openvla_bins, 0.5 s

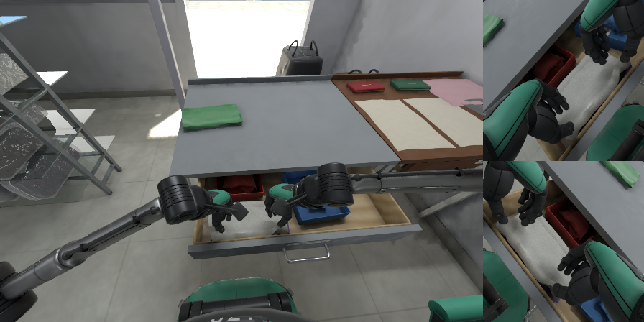R 97 159 478, -3 84 54, -45 -49 74, 23, tips 15 28 124, 21 66 125, 4 66 125, -12 66 122, -28 68 109. L -48 170 471, 8 83 55, -28 55 -79, 22, tips 15 -28 124, 21 -66 125, 4 -66 125, -12 -66 121, -27 -68 109. Base. Head -5 42. Camera 1268, 1 -63 -77

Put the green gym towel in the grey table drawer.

125 108 124 134 128 128 126 128 119 128 128 138 128 128 139 128 128 139 128 128 138 128 122 108 124 135 127 129 124 128 139 128 128 117 128 128 118 128 128 118 128 128 118 128 128 128 128 128 128
